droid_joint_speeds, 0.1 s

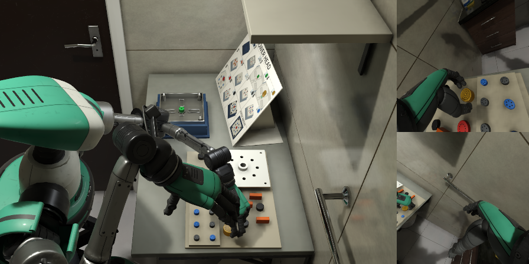R joints 137 52 -64 87 -91 116 -145, 439 -272 485, 0 0 -100, 100 0 0, 96, tips 15 -12 123, 21 106 124, 4 106 125, -13 107 122, -28 104 102. L joints 67 30 -57 97 67 -69 -6, 535 -3 38, 0 -2 -100, -49 87 -2, 46, tips 15 -17 125, 24 -77 125, 7 -78 125, -10 -41 65, -21 -40 59. Torso joints 206. Base. Camera 427 -762 1154, 1 72 -69, 100 -1 1

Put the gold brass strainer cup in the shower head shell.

[0.00, 0.00, 0.00, 0.00, 0.00, 0.00, 0.00, 0.00, 0.000, 0.000, 0.000, 0.000, 0.000, 0.000, 0.000, 0.000, 0.000, 0.000, 0.000, 0.000, 0.000, 0.000, 0.000, -0.05, 0.01, -0.02, 0.00, -0.03, 0.05, -0.01, 0.52, 0.000, 0.000, 0.000, 0.000, 0.000, 0.000, 0.000, 0.000, 0.000, 0.000, 0.000, 0.000, 0.000, 0.000, 0.000, 0.000, 0.000, 0.000, 0.00]
